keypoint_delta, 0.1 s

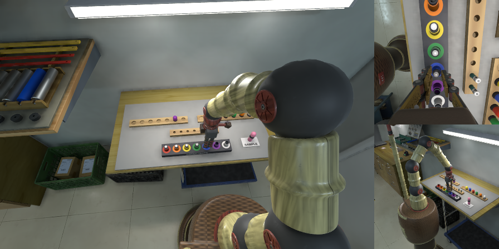R 109 778 400, 1 100 0, -9 1 100, 23. Camera 861, 0 83 55, 100 0 0

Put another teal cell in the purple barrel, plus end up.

R501484504
